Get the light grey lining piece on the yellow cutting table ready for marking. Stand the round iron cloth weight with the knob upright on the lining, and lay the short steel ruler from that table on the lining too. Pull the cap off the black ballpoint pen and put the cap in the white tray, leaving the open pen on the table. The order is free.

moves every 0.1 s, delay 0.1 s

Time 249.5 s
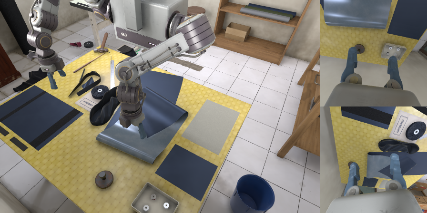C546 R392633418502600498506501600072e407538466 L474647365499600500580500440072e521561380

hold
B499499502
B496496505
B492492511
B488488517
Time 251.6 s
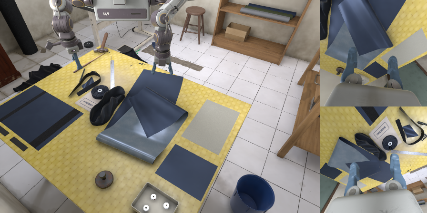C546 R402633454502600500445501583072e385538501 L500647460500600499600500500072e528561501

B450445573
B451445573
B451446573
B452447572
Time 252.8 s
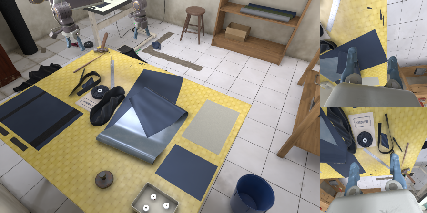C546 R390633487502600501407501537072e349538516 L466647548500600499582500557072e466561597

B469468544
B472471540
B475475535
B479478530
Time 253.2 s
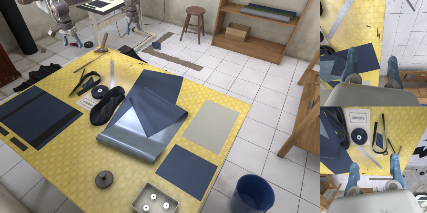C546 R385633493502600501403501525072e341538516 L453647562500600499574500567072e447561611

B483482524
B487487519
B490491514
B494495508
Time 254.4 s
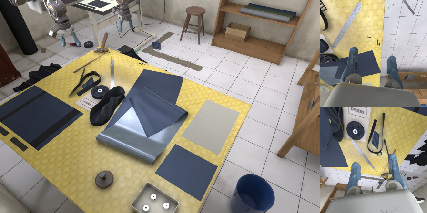C546 R381636496504600503400504494057e337538516 L440650567501600498585501552060e436561616

R487526512501437490500 L455526486495564497500
R487528513500435489500 L452526485495567496500
R487528513498434488500 L451527484495567495500
R487528513496434487500 L451527484494567494500
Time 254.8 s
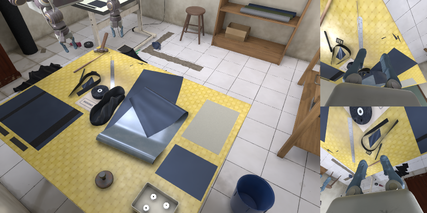C546 R376645500511599510430515430030e338541514 L426658562501600492598497482030e434562608

R487528512495434485500 L451527485494567493500
R486527512494434484500 L451527485494568492500
R486527512493434483500 L451527485494568490500
R486528512492434483500 L451527485495567489500
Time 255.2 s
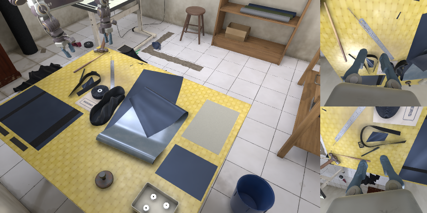C546 R371655505520597516508515401030e341545511 L408669556501599484549485414030e428566596

R487528512490435482500 L452527484495567488500e472518460
R486528512489436481500 L452527484495567487500
R487527513488437479500 L451527484495567486500
R487527512487439479500 L451526485495566485500e467526467
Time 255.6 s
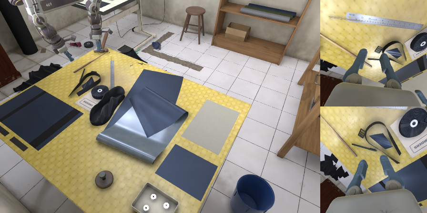C546 R368664508526594522567499426030e345553507 L394676551502598479484479403030e418571582

R488523510488447481500 L451526485495566484500e476538475
R490518508490458485500 L451526485495566483500e484546483
R494511505493474490500 L452527485494565482500e487552487
L453526485495563481500e485554491
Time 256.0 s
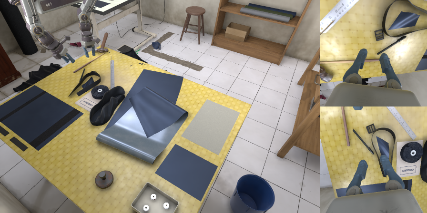C546 R364670511531591526592478469030e346560503 L378685546502596472420485442030e411585575

L460522487495554483500e484546494
L469517490496543486500e486536497
L481510494498527491500e491522499
hold
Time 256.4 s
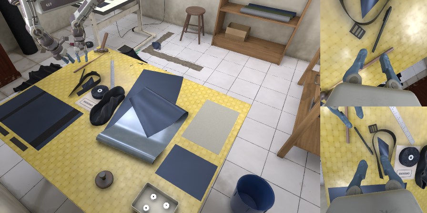C546 R364670511532591526593476473030e347561503 L367692542501594467400499493030e407598573

hold
hold
hold
hold
L500510496499500500494e499511502
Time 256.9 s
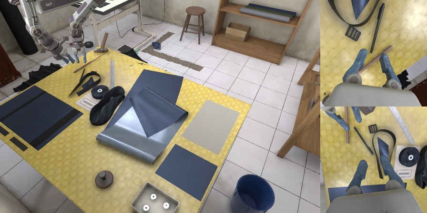C546 R364670511532591526593476473030e347561502 L366692542501594467400500496030e406599573

L500520492e500522505
L500528489500501500500e500533509
L500531488e499537512
L501527490e498532511
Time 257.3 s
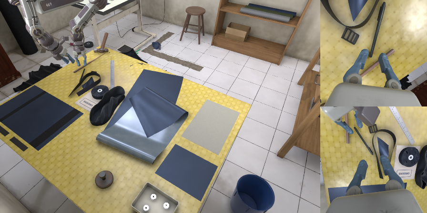C546 R364670511532591526593476473030e347561503 L366699539501594467400500496024e406608575

L501522493e497524509
L501516495e497518507
L500513496e498514506
hold
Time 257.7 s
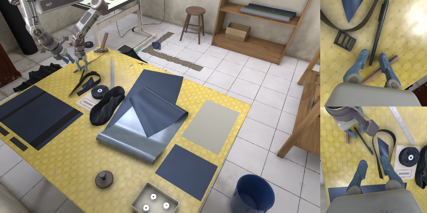C546 R364670511532591526593476473030e347561502 L367706537501594467400500496024e405615578

hold
hold
L500501500500500500476
hold
hold
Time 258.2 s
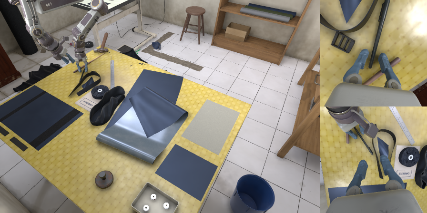C546 R364670511532591526593476473030e347561503 L367707536501594467400500496021e405616578

hold
hold
hold
hold
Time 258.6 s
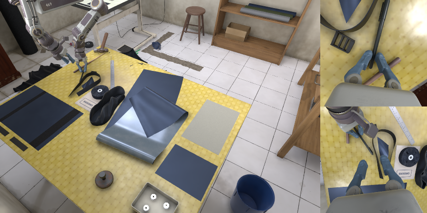C546 R364670511532591526593476473030e347561503 L367707536501594467400500496007e404616578

hold
hold
hold
L501487501
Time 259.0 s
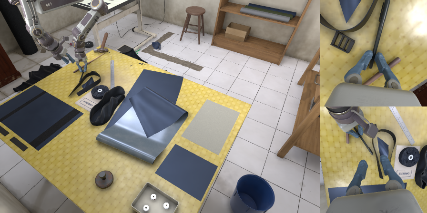C546 R364670511532591526593476473030e347561503 L367707536501594467400500496006e404616578

R501501501500499500497 L503474504500501500500
R504504508 L511466512500507500500
R508508517 L519462521500513500500
R512513526 L526463528500518500500e543465516
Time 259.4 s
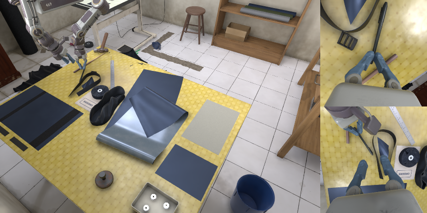C546 R365672513532591527593476473027e348562503 L369697539499594467400500502000e411609579

R510511523 L521474523501515500500
L512486514
hold
hold
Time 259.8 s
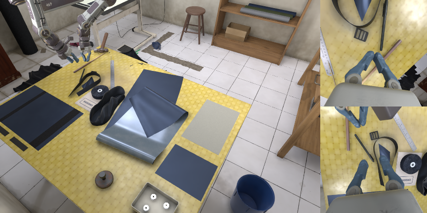C546 R368674519531591527593476473027e351564505 L374691545495594467401500515000e419602582

hold
L496504497500497500524
L491508493500494500500
L485514488500491500500
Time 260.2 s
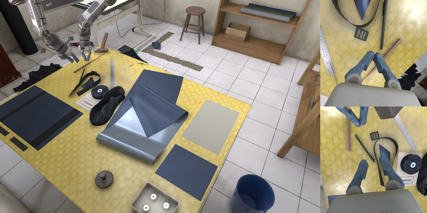C546 R368674519531591527593476473027e351564505 L373692544496595468401500513002e418603582

L482518486500488500500
L481522484499487500500
L483524484499488500500
L489524487
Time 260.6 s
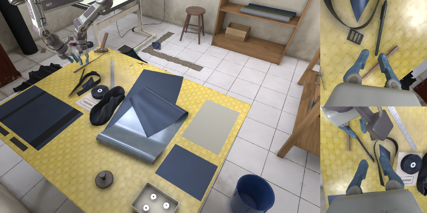C546 R367674519531591527593476473027e351564505 L368699539500594467400500500024e410610578

L494522490e485521502
L498518493e492519505
L500514495e496516506
L501512497e497511505
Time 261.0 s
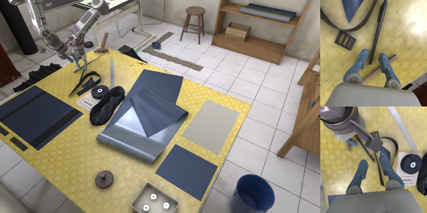C546 R367674519531591527593476473027e351564505 L366705537501594467400500496024e406616579

L500510497
hold
hold
L500503499500500500490
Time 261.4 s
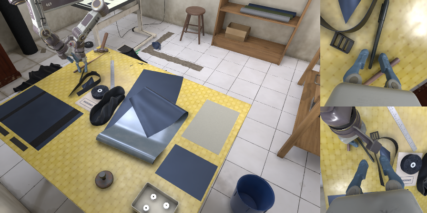C546 R368674519531591527593476473027e351564505 L366707536501594467400500496024e405618579

L500503499500500500490
L500503499500500500490
hold
L500503499500500500490
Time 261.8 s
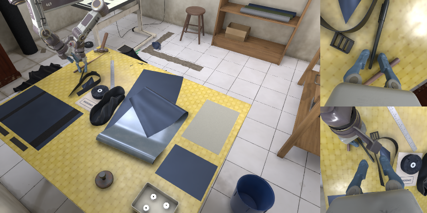C546 R368674519531591527593476473027e351564505 L366707536501594467400500496014e405618579

L500503499500500500486
hold
hold
hold
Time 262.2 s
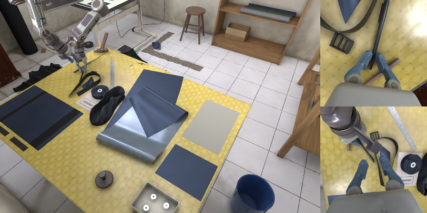C546 R367674519531591527593476473027e351564505 L366707536501594467400500496007e404618579

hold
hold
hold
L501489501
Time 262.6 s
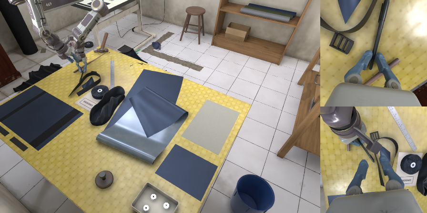C546 R368674519531591527593476473027e351564505 L366707536501594467400500496007e404618579

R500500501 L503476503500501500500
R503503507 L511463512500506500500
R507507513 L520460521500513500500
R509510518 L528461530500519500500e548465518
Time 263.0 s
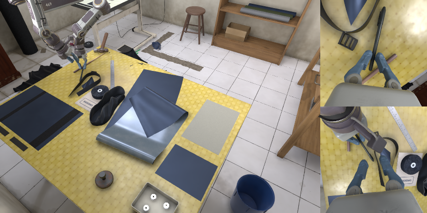C546 R368675521531591527593476473027e352565506 L369698539500594467400500502008e412611580

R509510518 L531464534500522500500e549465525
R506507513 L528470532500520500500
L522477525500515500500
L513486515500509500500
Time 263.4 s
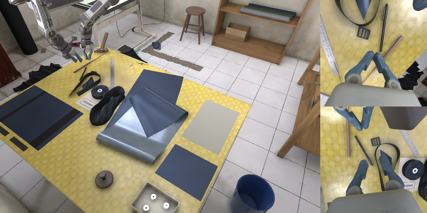C546 R370678525531591527593476473027e355567508 L378688549493594467403500523000e425601588

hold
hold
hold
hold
